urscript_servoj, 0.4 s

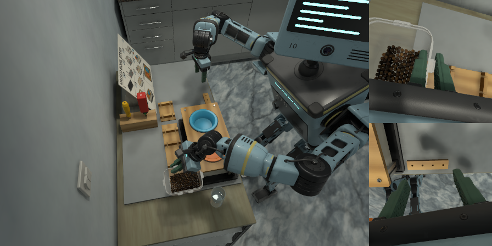R joints 130 67 -82 118 -75 106 -126, 412 -330 1054, -1 0 -100, 0 -100 0, 68. L joints 133 20 -107 77 76 -54 53, 714 82 1022, 62 -15 -77, -21 -98 2, 12. Torso joints 403. Base. Camera 810 461 1858, -21 -55 -81, -92 38 -2
servoj([2.2688, 1.1771, -1.4239, 2.0643, -1.3110, 1.8435, -2.2075]) # right
rq_move(96) # right
servoj([2.3127, 0.3543, -1.8631, 1.3367, 1.3344, -0.9433, 0.9225]) # left
rq_move(226) # left
set_torso([0.403])
set_base([0.000, 0.000, 0.0000])

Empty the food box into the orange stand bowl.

servoj([2.2669, 1.1771, -1.4252, 2.0651, -1.3127, 1.8421, -2.2073]) # right
servoj([2.3992, 0.3698, -1.8114, 1.5839, 1.4195, -1.0598, 1.1308]) # left
rq_move(255) # left
set_base([0.000, 0.000, 0.0002])
